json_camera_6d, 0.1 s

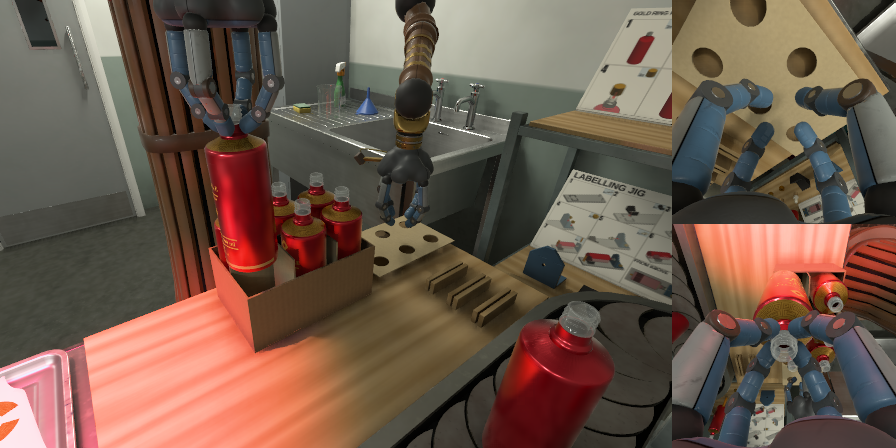R -137 -137 461, -1 88 48, 16 -47 87, 19, tips 0 -20 177, 20 0 177, 1 19 178, -19 0 177. L 162 -21 884, -1 87 49, -59 -40 70, 42, tips 0 30 179, 30 0 179, 0 -31 179, -31 0 179. Base. Camera 519, 1 -87 -49
{"right": {"position": [-0.137, -0.137, 0.461], "rotation": [-0.987, -0.086, 0.136, 0.160, -0.470, 0.868], "gripper": 0.019, "thumb": [0.000, -0.020, 0.177], "index": [0.020, 0.000, 0.177], "middle": [0.001, 0.019, 0.178], "ring": [-0.019, 0.000, 0.177]}, "left": {"position": [0.162, -0.021, 0.884], "rotation": [-0.807, 0.277, -0.521, -0.590, -0.399, 0.702], "gripper": 0.042, "thumb": [0.000, 0.030, 0.179], "index": [0.030, 0.000, 0.179], "middle": [0.000, -0.031, 0.179], "ring": [-0.031, 0.000, 0.179]}, "base": [0.000, 0.000, 0.000]}

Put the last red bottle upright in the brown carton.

{"right": {"position": [-0.131, -0.147, 0.470], "rotation": [-0.987, -0.086, 0.135, 0.160, -0.476, 0.865], "gripper": 0.005, "thumb": [0.000, 0.004, 0.161], "index": [-0.014, -0.002, 0.153], "middle": [0.000, -0.015, 0.153], "ring": [0.012, 0.001, 0.154]}, "left": {"position": [0.162, -0.021, 0.884], "rotation": [-0.807, 0.278, -0.521, -0.590, -0.398, 0.702], "gripper": 0.042, "thumb": [0.000, 0.030, 0.179], "index": [0.030, 0.000, 0.178], "middle": [0.000, -0.031, 0.179], "ring": [-0.031, 0.000, 0.179]}, "base": [0.000, 0.000, 0.000]}
